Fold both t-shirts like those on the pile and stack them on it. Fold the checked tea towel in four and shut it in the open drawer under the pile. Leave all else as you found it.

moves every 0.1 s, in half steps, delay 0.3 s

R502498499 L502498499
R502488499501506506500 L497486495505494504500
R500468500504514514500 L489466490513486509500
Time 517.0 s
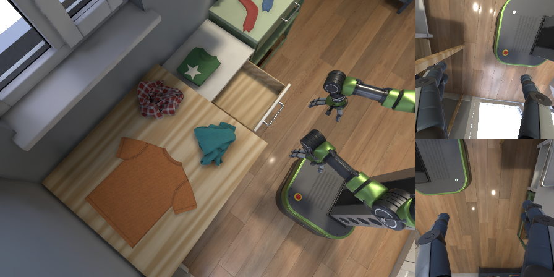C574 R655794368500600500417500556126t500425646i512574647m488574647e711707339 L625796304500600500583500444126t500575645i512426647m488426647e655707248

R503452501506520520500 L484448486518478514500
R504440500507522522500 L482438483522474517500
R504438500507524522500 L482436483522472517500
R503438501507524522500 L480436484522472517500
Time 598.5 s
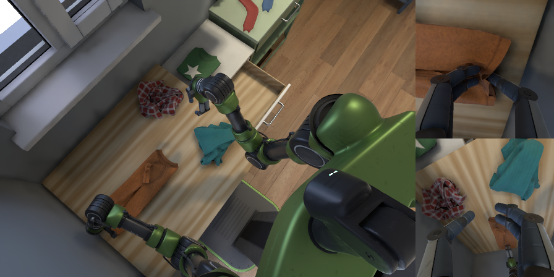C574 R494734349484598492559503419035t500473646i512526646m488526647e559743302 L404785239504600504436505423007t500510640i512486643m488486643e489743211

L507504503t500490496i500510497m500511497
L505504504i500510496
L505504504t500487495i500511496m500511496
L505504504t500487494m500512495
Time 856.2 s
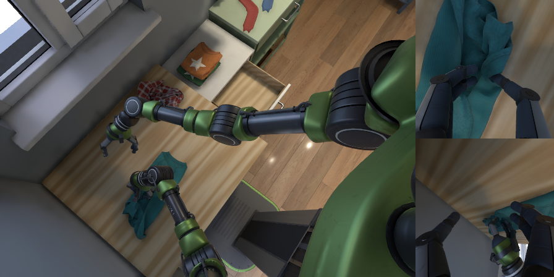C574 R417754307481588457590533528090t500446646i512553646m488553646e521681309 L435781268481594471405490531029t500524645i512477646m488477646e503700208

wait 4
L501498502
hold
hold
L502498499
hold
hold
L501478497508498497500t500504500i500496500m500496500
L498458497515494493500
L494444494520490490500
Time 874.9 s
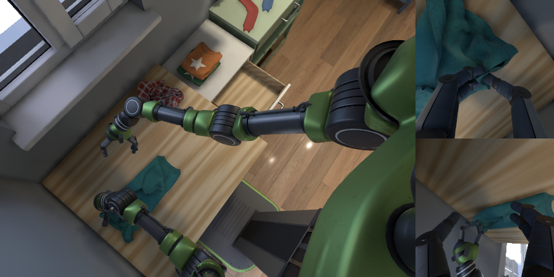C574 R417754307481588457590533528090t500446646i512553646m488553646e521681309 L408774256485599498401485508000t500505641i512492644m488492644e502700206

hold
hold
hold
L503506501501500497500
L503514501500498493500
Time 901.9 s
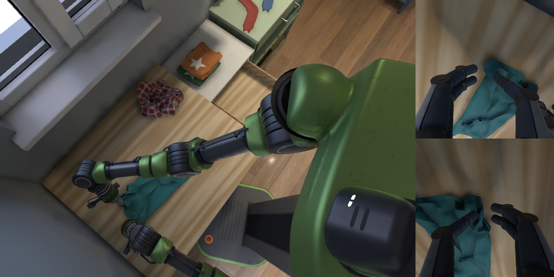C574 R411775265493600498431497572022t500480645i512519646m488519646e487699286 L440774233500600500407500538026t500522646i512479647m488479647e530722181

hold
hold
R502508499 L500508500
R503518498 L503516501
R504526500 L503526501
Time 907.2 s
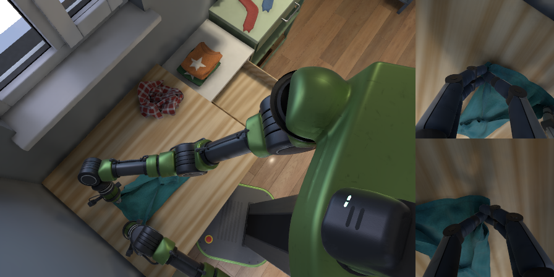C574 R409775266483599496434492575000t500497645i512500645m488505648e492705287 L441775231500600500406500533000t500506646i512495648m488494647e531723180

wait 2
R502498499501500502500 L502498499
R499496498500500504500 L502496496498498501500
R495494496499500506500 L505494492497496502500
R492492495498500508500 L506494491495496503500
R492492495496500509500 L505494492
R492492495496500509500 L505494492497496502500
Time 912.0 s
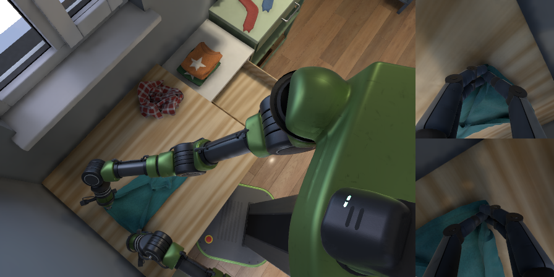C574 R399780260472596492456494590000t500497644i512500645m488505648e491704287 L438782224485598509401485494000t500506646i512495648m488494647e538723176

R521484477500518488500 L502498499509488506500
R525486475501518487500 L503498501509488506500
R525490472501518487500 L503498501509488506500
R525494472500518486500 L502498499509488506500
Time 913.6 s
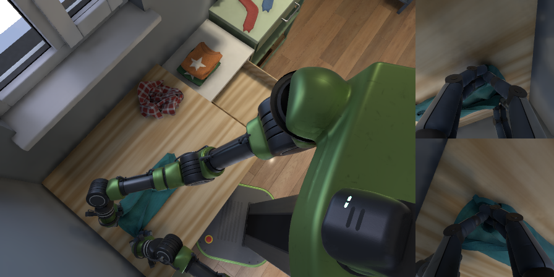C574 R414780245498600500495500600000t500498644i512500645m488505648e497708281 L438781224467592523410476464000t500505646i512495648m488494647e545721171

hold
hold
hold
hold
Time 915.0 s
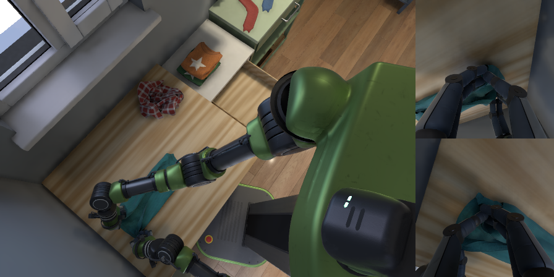C574 R416782243500600500498500600000t500498644i512501645m488505648e498708280 L438782224465591524411476462000t500505646i512495648m488494647e545721171

R504494483t500495501m500504500
R505494485
R505492485
R506490487
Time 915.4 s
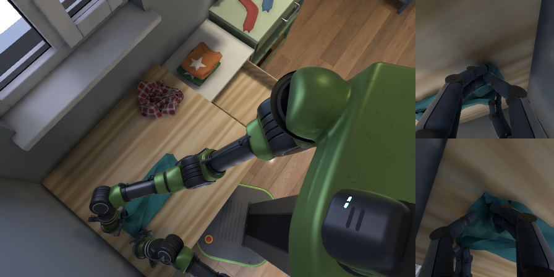C574 R416782240501600500499500600026t500477645i512518646m488521647e498708279 L438782224465591524411476462000t500505646i512495648m488494647e545721171

R504490488
R505492490
R505494492
hold
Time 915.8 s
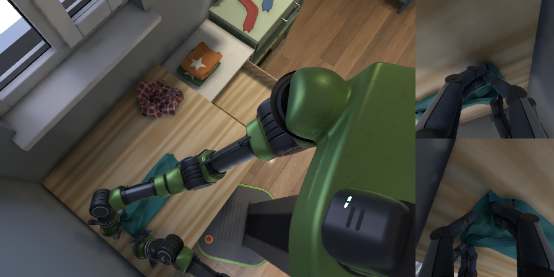C574 R417781237501600500499500600026t500477646i512521646m488522647e498708278 L438782224465591524411476462000t500505646i512495648m488494647e545721171

hold
hold
R501472506t500496500i500505500m500504500
R501448513498500501500t500487500i500513500m500512500
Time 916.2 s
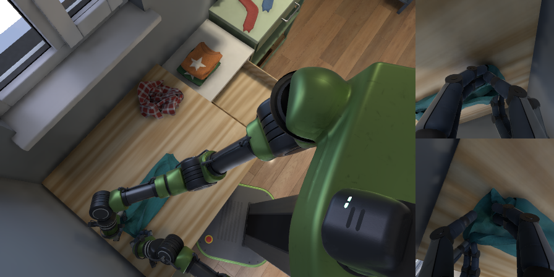C574 R417780236501600500499500600026t500477646i512521646m488522647e498708277 L438782224465591524411476462000t500505646i512495648m488494647e545721171

R501436521497508502500t500480500i500521500m500520500
R503440527497516502500t500482500i500519500m500518500
R503446531494526501500i500512500
R501448535491534501500
R501452539490540499500i500502500
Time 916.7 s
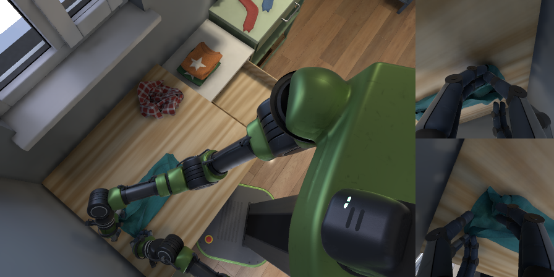C574 R417773237500600499500501600046t500467646i512531646m488531647e500709278 L438782224465591524411476462000t500505646i512495648m488494647e545721171

R500452542490544499500
R500456545490544499500
R499462548491544501500
R497468549491542501500
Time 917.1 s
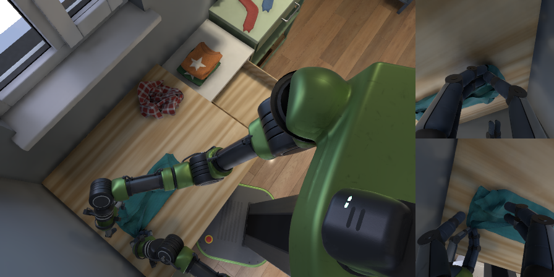C574 R417764243499600495519505598069t500456646i512542646m488542647e505713282 L438782224465591524411476462000t500505646i512495648m488494647e545721171

R497472549491542501500
R499478548491540501500
R499484548491536501500
R499490543493532500500
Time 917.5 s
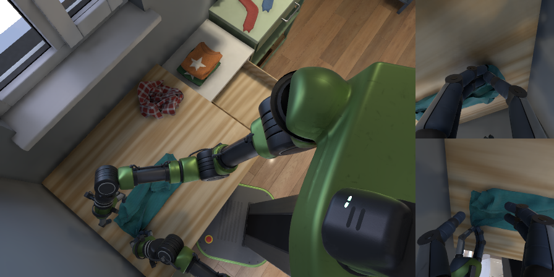C574 R417757251497599490544511589069t500456646i512543646m488543647e511716286 L438782224465591524411476462000t500505646i512495648m488494647e545721171

R497494540493528500500
R499496524496518500500
hold
R502500503
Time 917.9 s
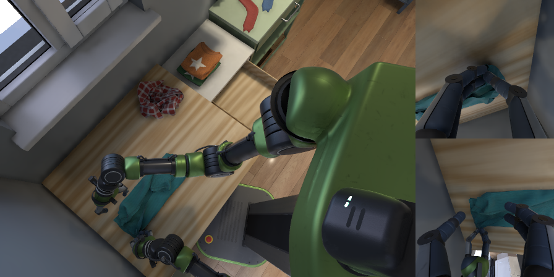C574 R416754258494599485561515578069t500456646i512543646m488543647e515718289 L438782224465591524411476462000t500505646i512495648m488494647e545721171

hold
hold
R499500506500502500500 L497490502497502499500
R495500510499502498500 L492484505495506496500
R491502515498502497500 L486478508491508494500
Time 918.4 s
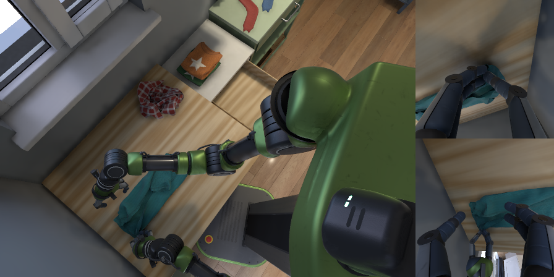C574 R416754262493598484569517571069t500456646i512543646m488543647e517718290 L438782224465591524411476462000t500505646i512495648m488494647e545721171

R487504517496502498500 L486480511490510492500
R487504520496504498500 L482482513489512493500
R485504521496504498500 L481486514489514493500
R486504523495504496500 L476490515489514493500
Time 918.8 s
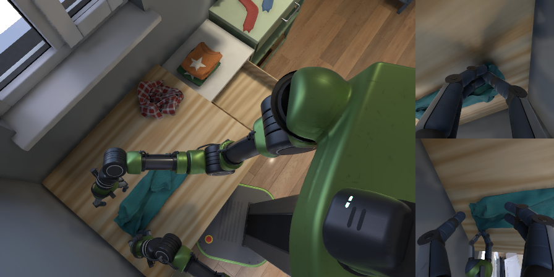C574 R415754263493598483569517570069t500456646i512543646m488543647e516718290 L437780224467592523410476464000t500505646i512495648m488494647e543721172

R486504523495504496500 L475492516487516491500
R484504524495504496500 L474496519487516491500
R484504524496504498500 L474496519487518491500
R484504524496504498500 L474500519490518492500
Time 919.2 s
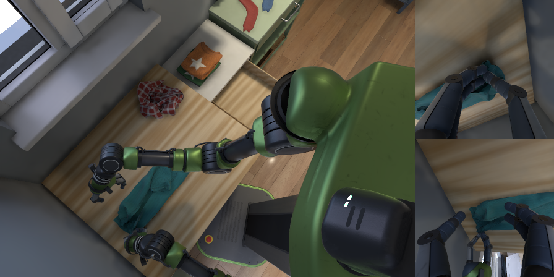C574 R412755267495598481571517568069t500456646i512543646m488543647e513717291 L433777227473595518406478474000t500505646i512495648m488494647e538722176

R486504523496504498500 L476504518491516494500
R487504520496504498500 L479510515492514495500
R487504517496504498500 L481514514493514497500
R487504517496504498500 L482516513495512496500
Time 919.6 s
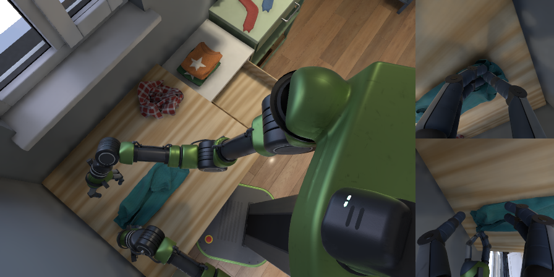C574 R409756271496598478573517566069t500456646i512543646m488543647e510716293 L429777230480597513403482485000t500505646i512495648m488494647e531724180

R491502515496502498500 L485516510495510496500
R495500510 L490510506
L495504503499504498500
hold
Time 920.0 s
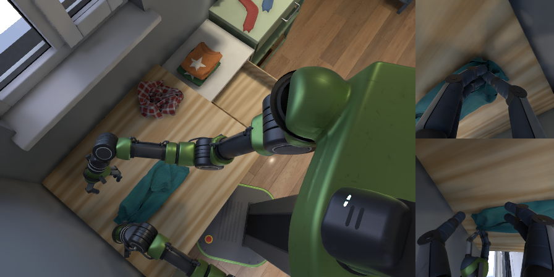C574 R406757275498597476575518563069t500456646i512543646m488543647e507714294 L425779233484598511401484494000t500505646i512496648m488494647e526724184

hold
hold
L503498501m500522488
Lt500482489i500515491m500515492
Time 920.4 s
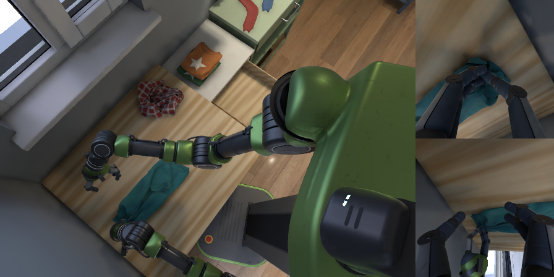C574 R405758276498597475575518563069t500456646i512543646m488543647e506714295 L423781234486599510401486497000t500505646i512496648m488494647e524724185

L501496502t500499496i500499496m500500497
L497494502t500511500i500489499m500490500
L492492503t500513500i500487499m500488500
L489490502t500514502i500486501m500488501
L488488503t500506501i500493501m500494500
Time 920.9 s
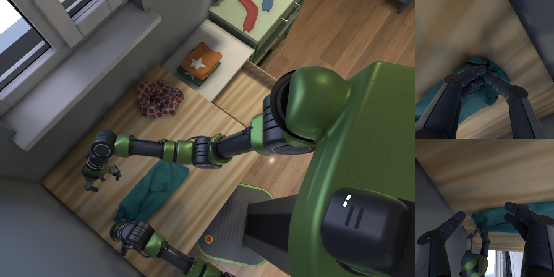C574 R405758276498597475575518563069t500456646i512543646m488543647e506714295 L423781234486598510401486498000t500506644i512495646m488493646e524724185

L490486504i500498500m500499500
L492486505t500499500i500501500
L493486504
L493486504
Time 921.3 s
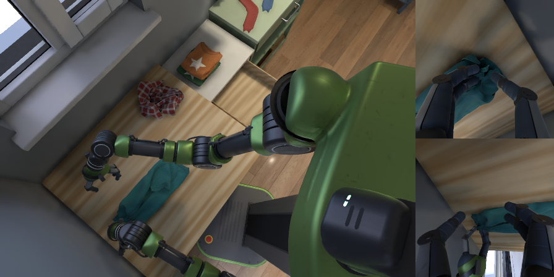C574 R405758276498597475575518563069t500456646i512543646m488543647e506714295 L422779234486598510401486498020t500519645i512482646m488482647e522724186

L492486503
hold
hold
hold
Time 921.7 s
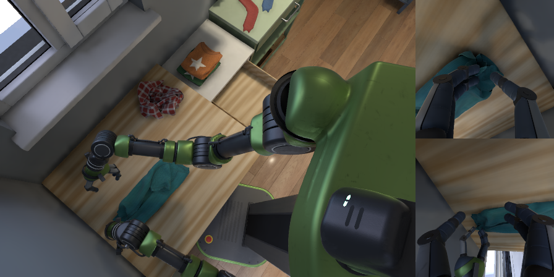C574 R405758276498597475575518563069t500456646i512543646m488543647e506714295 L420777235486598510401486498018t500518646i512483646m488483647e520724187

L503492501499494498500t500504500i500496500m500496500
L503486501498488497500t500509500i500491500m500491500
L503482501499482494500
L503480501499478494500
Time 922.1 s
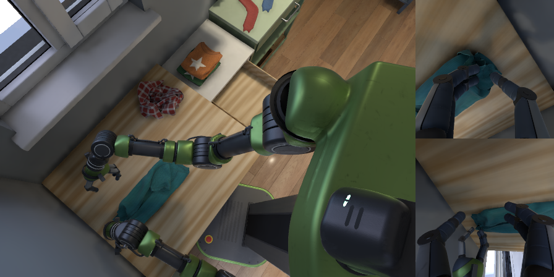C574 R405758276498597475575518563069t500456646i512543646m488543647e506714295 L419776235486599510401486497018t500518646i512483646m488483646e520724187

L503480501497476492500
L501478502497474492500
L503480501497470492500
L503482501499468491500
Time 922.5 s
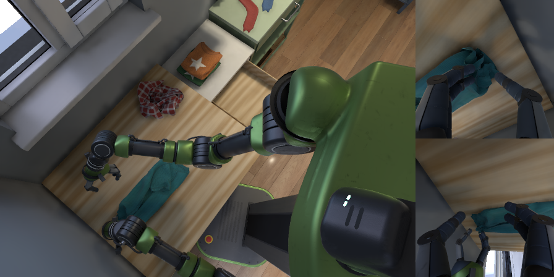C574 R405758276498597475575518563069t500456646i512543646m488543647e506714295 L419773235488599508401489487035t500527646i512475646m488475647e518723188

L503484501497464492500
L503486501497462492500
L504486502499460494500
L504488502499460494500
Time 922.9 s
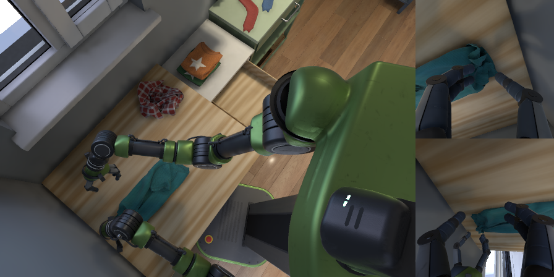C574 R405758276498597475575518563069t500456646i512543646m488543647e506714295 L420770235492600505405494469036t500527646i512474646m488474647e514723191

L503488501499460494500
L504490500499462494500
L503492501499464494500
L506494501497466495500
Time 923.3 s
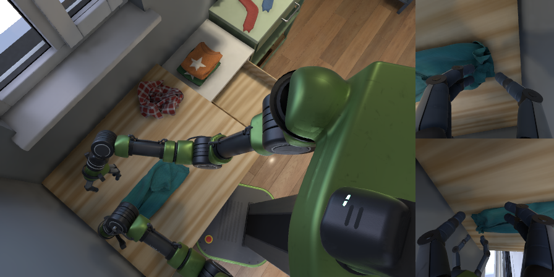C574 R405758276498597475575518563069t500456646i512543646m488543647e506714295 L420768236495600502415497447036t500527646i512474646m488474647e509722195

L504496502498470497500
L504496502498474497500
hold
L502496499499492498500
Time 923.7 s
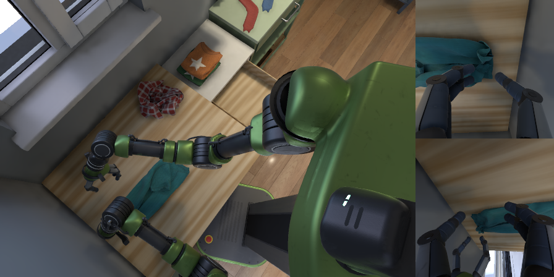C574 R405758276498597475575518563069t500456646i512543646m488543647e506714295 L420767236498600500429499430036t500527646i512474646m488474647e505721198

hold
hold
hold
L502508499503500498500
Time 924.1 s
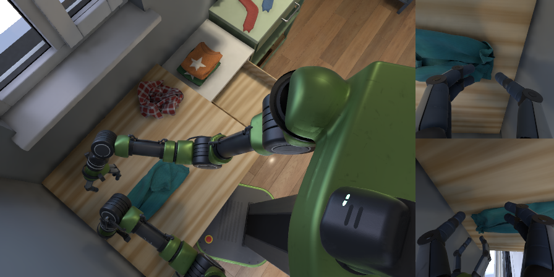C574 R405758276498597475575518563069t500456646i512543646m488543647e506714295 L421766236500600500435499424036t500527646i512474646m488474647e503720200

L501516497505498497500
L501524497507498496500
L500530496508498495500
L500534496508498495500
L501540494507498493500
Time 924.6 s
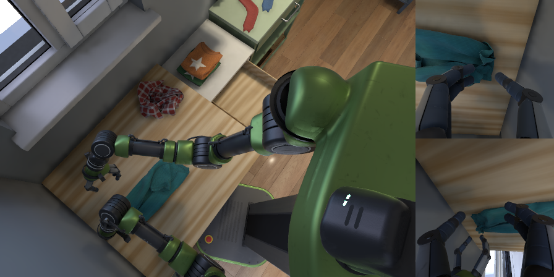C574 R405758276498597475575518563069t500456646i512543646m488543647e506714295 L421768236501600501436502423036t500527646i512474646m488474647e503720200

L500542496507500496500
L500544496
L500542496
L501538497
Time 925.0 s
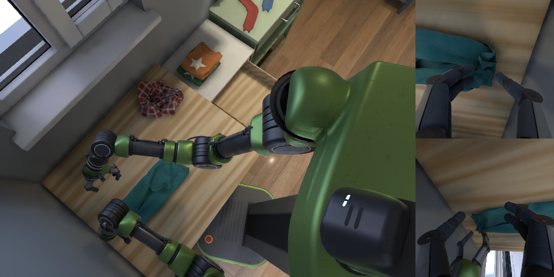C574 R405758276498597475575518563069t500456646i512543646m488543647e506714295 L420775235505600506437508423036t500527646i512474646m488474647e502720199

L501526497
hold
hold
hold
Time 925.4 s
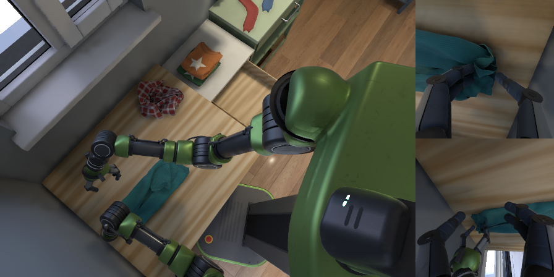C574 R405758276498597475575518563069t500456646i512543646m488543647e506714295 L420782235506600507437509423036t500527646i512474646m488474647e502720199

hold
L503500501
L503504501
L503506501
L503508501
L502506499
L502508499
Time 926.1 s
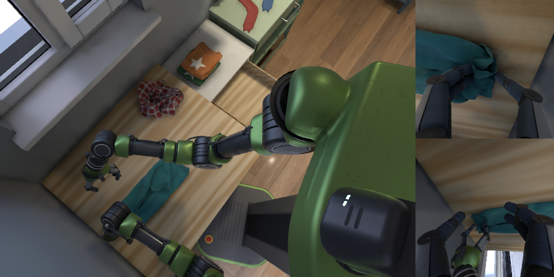C574 R405758276498597475575518563069t500456646i512543646m488543647e506714295 L420783235505600507437509423036t500527646i512474646m488474647e502720199

L502506499
L503508501i500499500m500499500
L503506501t500501500
hold
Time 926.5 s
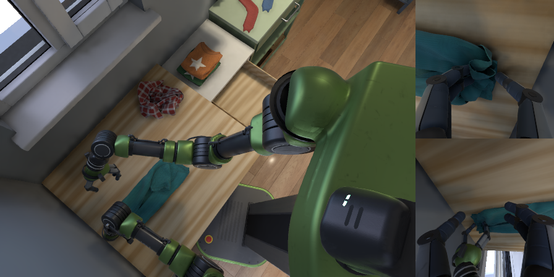C574 R405758276498597475575518563069t500456646i512543646m488543647e506714295 L420785235505600507437509423036t500527646i512474646m488474647e502720199

hold
Li500499501
hold
Lt500501501
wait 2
L503504501t500502501
hold
Lt500498500i500502500m500502500
L503504501t500492498i500506499m500506499
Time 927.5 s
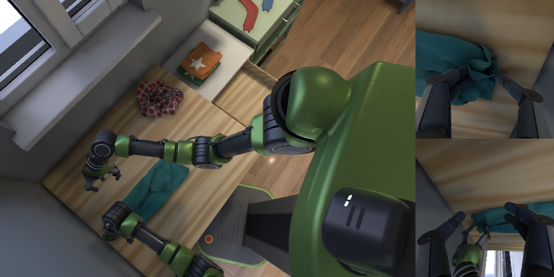C574 R406758276498597475575518563069t500456646i512543646m488543647e506714295 L420785235505600507437509423036t500527645i512474647m488473646e502720199

L504504502t500484495i500512497m500511497
L505504504t500476491i500519494m500518495
L505502504t500478490i500520493m500519494
L507502503t500486494i500514496m500514496
Lt500494499i500508498m500508498
L504502502t500500503i500504501m500502501
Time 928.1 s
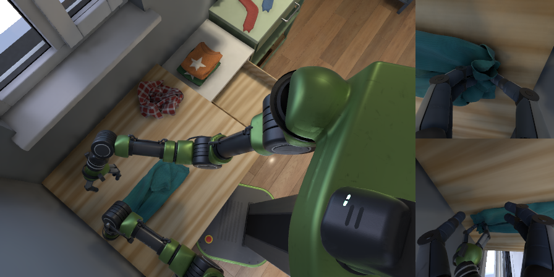C574 R405758276498597475575518563069t500456646i512543646m488543647e506714295 L420785235505600507437509423013t500514641i512483644m488483644e502720199

L505502504t500499502i500504500
R502500499 L505504504i500504500
L505504504t500492497i500509497m500507498
L505504504t500487494i500513495m500511496
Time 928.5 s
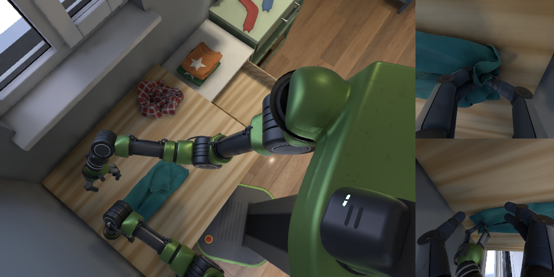C574 R405758276498597475575518563069t500456646i512543646m488543647e506714295 L421785236505600507437509423000t500504639i512491643m488493642e502720199

L508504505
L508504505t500486493i500514495m500509496
L508504505m500508496
L508504505m500508496
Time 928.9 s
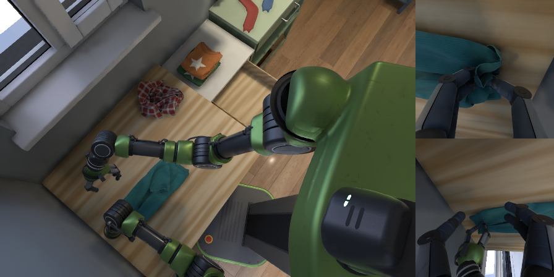C574 R406758276498597475575518563069t500456646i512543646m488543647e506714295 L421786237505600507437509423000t500504640i512493643m488496642e502720199

hold
Li500514494m500508496
hold
hold
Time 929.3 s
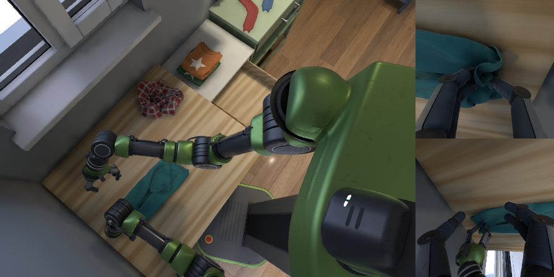C574 R405758276498597475575518563069t500456646i512543646m488543647e506714295 L422785237505600507437509423000t500504640i512493644m488497642e502720199

L504506500m500508496
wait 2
R502494499 L503500501
R502480499e497482499 L503488501e497482502
R502462499e497464499 L503470501e497464502
R503446501e497448499 L503450501t500486493i500515494e498450501
R503442501e497446499 L504442500m500509496e498446501
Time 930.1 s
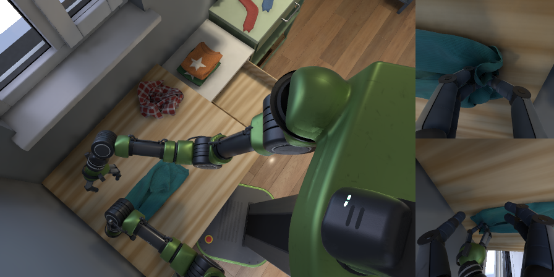C574 R406758276498597475575518563069t500456646i512543646m488543647e506714295 L422785238505600507437509423000t500504640i512493644m488498642e502720199

R503448501e497446499 L503446498t500486492e497446502
R502462499e497454499 L502462499t500485492i500516493e495454503
hold
hold
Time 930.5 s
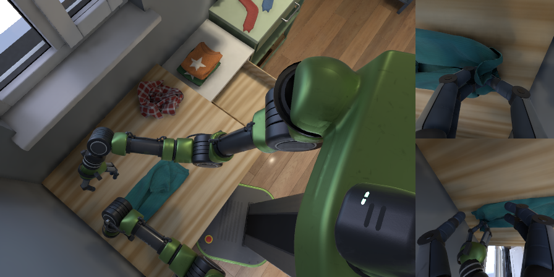C574 R405750276498597475575518563069t500456646i512543646m488543647e506707295 L422778238505600507437509423000t500503641i512492644m488498642e502713199

L502498499i500517492m500510495
hold
hold
hold
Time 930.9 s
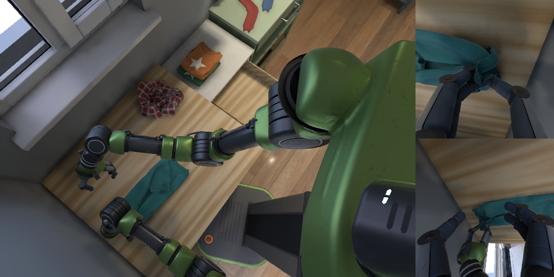C574 R405745276498597475576518563069t500456646i512543646m488543647e506701295 L422774238505600507437509423000t500503641i512492645m488498643e502707199

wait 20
R504498502 L503496501
R510500515 L508488505498500501500
R515500531499500498500 L515478512496500505500
R519500542 L521472518495500508500
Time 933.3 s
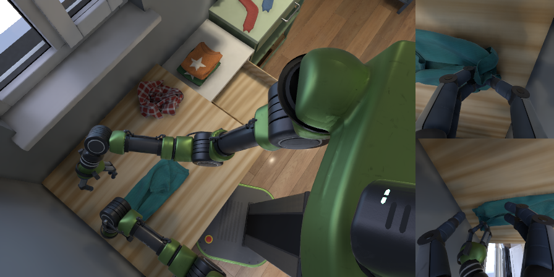C574 R405745276498597475575518563069t500456646i512543646m488543647e506701295 L423774238505600507437509423000t500503641i512492645m488498643e502707199

R524500549 L525468522495502508500
R526500552497500499500 L528466525494502509500
R530502555496500498500 L530466529494502509500
R530502559 L534468531495502508500
